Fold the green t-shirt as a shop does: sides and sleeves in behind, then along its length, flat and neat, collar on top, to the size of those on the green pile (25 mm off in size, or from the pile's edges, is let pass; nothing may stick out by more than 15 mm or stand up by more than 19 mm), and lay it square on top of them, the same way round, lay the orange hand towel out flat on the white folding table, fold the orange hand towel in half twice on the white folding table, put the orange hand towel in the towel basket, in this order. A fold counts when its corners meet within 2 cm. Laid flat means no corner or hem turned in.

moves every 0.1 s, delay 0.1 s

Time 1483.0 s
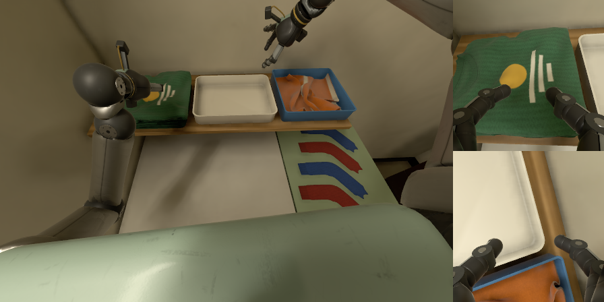C559 R538580405461586533515471594060t500460645i523601631m500538647r477603629e603525315 L434581361490558581599514502040t500529645i523397629m500472646r477397629e412619275 E494559

B515501437
B515500434
B514500438
B512501447
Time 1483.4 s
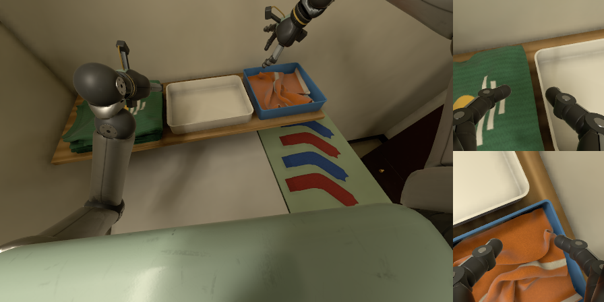C559 R538581404461586533515471594060t500460645i523601631m500538647r477603629e601525314 L434581361490559580599514502040t500529645i523397629m500472646r477397629e411619271 E494559

B509501461
B504500479
hold
hold
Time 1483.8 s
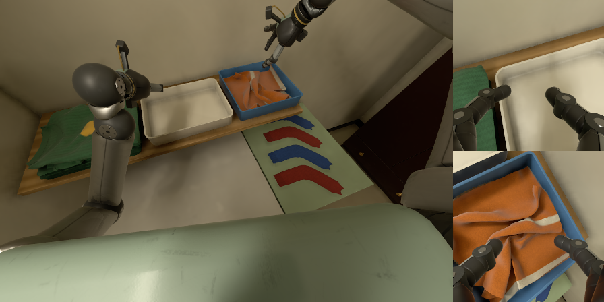C559 R537581404461586533515471594060t500460645i523601631m500538647r477603629e601525314 L434581361490558580599514503040t500529645i523397629m500472646r477397629e410619271 E494559

hold
hold
hold
hold
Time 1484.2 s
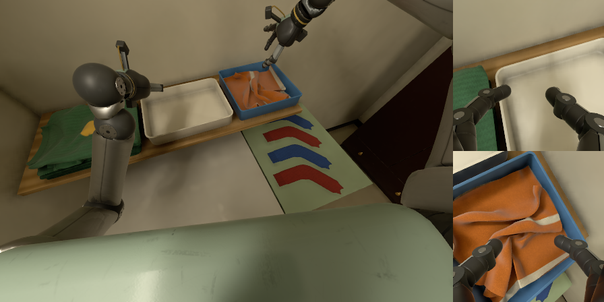C559 R537581404461586533515471594060t500460645i523601631m500538647r477603629e601525315 L434581361490558581599514502040t500529645i523397629m500472646r477397629e411619271 E494559

hold
hold
hold
R500499499502496498500t500503500i500502498m500496500
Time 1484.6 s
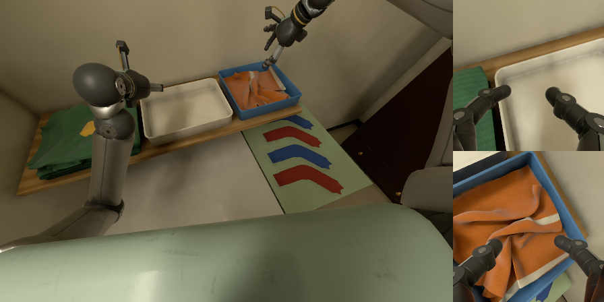C559 R537581404461586533515471594060t500460645i523601631m500538647r477603629e601525315 L434581361490558580599514503040t500529645i523397629m500472646r477397629e410619271 E494559

R501499500504492497500t500507500m500493500
R501499500505490496500t500510500m500490500
R502500500505489496500t500501500m500498500
R502500501505489495500t500510498i500501499m500485497r500497502
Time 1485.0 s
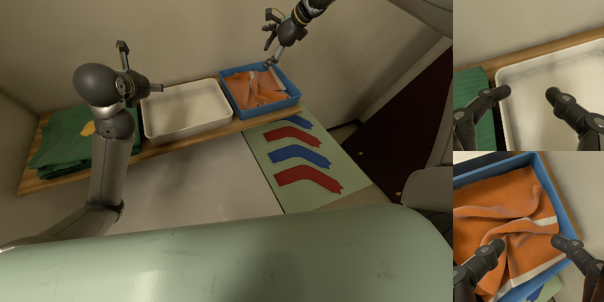C559 R538581405461586533502465594047t500466645i523600631m500531647r477603629e601524315 L434581361490558580599514503040t500529645i523397629m500472646r477397629e410619271 E494559

R502500502505489495500t500502500i500502498m500498500r500500501
R501499502505488495500t500505500m500496500
R502500502505488495500t500508499i500502498m500489498r500501500
R502501503505488495500t500519494i500499500m500472490r500496503
